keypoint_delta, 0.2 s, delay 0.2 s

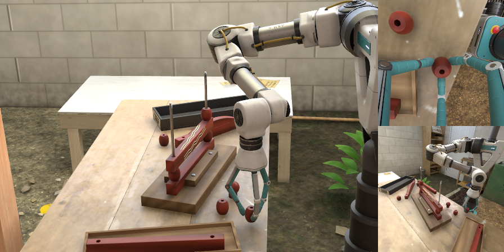R 139 858 1414, 1 100 0, 94 0 -35, 28, tips 0 -20 198, 19 11 199, -17 11 198. Base. Camera 1612, -1 39 92, 100 4 0

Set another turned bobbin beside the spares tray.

R500509500495501501503501498t500499500i501501500m498501500 B500500500
